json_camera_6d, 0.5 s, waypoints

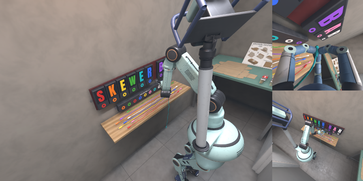R 280 -106 1246, 17 -51 84, 82 -40 -41, 6, tips 0 -14 132, 8 5 132, -8 6 132. Base. Camera 1661, -10 -82 -56
{"arm": {"position": [0.280, -0.106, 1.246], "rotation": [-0.550, -0.759, -0.348, 0.817, -0.404, -0.411], "gripper": 0.006, "thumb": [0.000, -0.014, 0.132], "index": [0.008, 0.005, 0.132], "middle": [-0.008, 0.006, 0.132]}, "base": [0.000, 0.000, 0.000]}

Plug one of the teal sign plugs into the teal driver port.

{"arm": {"position": [0.275, -0.083, 1.271], "rotation": [-0.530, -0.777, -0.339, 0.835, -0.409, -0.368], "gripper": 0.014, "thumb": [0.000, 0.007, 0.115], "index": [-0.017, -0.010, 0.104], "middle": [0.017, -0.010, 0.104]}, "base": [0.000, 0.000, 0.000]}
